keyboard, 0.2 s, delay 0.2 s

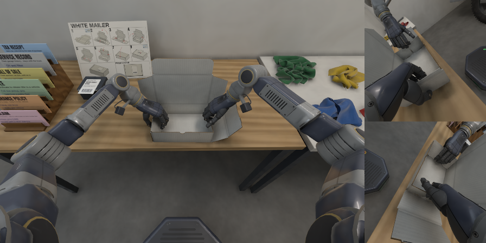R 166 531 419, 25 97 -3, -96 25 14, 0, tips 65 96 80, 23 79 105, 5 84 111, -13 78 106, -32 69 91. L -116 566 421, 3 99 -10, -100 4 3, 29, tips 16 -28 123, 21 -71 125, 4 -73 125, -12 -71 122, -28 -71 109. Base. Head 0 52. Camera 1376, 0 78 62, 100 0 0

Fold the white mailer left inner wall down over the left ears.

L> a2 f1 x19 thumb 0 -3 -1 index 0 3 0 middle 0 1 0 ring 0 1 0 little -1 1 0
